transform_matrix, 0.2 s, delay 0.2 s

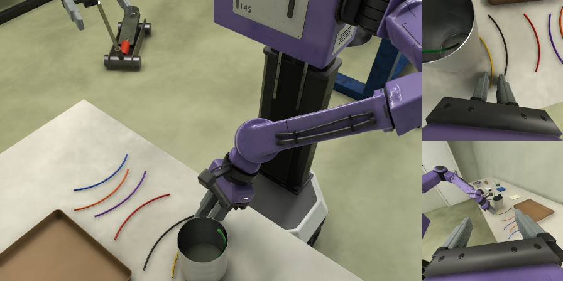R 439 -204 299, 34 91 -26, 94 -35 0, 94. L 548 159 18, 46 -19 -87, -37 -93 0, 22. Camera 892 449 742, -53 -43 -74, -63 78 0
right matrix: 0.092 0.937 0.336 0.439 0.238 -0.348 0.907 -0.204 0.967 -0.004 -0.256 0.299; gripper: 0.094
left matrix: 0.803 -0.374 0.464 0.548 -0.323 -0.928 -0.188 0.159 0.501 0.001 -0.865 0.018; gripper: 0.022

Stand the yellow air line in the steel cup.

right matrix: 0.092 0.937 0.336 0.439 0.238 -0.348 0.907 -0.204 0.967 -0.003 -0.256 0.299
left matrix: 0.803 -0.374 0.465 0.548 -0.323 -0.927 -0.189 0.158 0.502 0.002 -0.865 0.016; gripper: 0.000
